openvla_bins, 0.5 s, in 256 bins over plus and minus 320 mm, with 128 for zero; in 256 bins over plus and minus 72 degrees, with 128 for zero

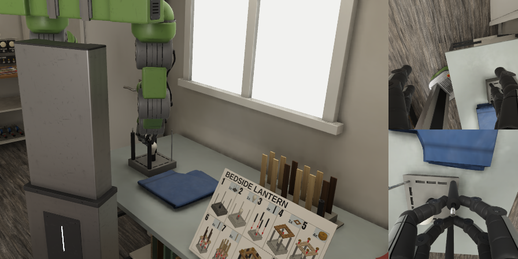R -217 55 1756, -5 94 35, -67 23 -71, 12, tips 19 -13 146, 18 15 146, -18 5 145, -18 -5 145. L -591 -169 1829, -3 94 34, 87 -14 47, 126, tips 18 74 147, 18 -74 147, -18 -74 147, -18 74 147. Base. Camera 826, 4 -94 -34

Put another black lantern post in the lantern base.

128 128 128 128 128 128 37 128 117 133 128 144 137 128 141 137 128 114 137 128 128 128 128 128 128 255 128 128 128 128 128 128 128 128 128 128 128 128 128 128 128
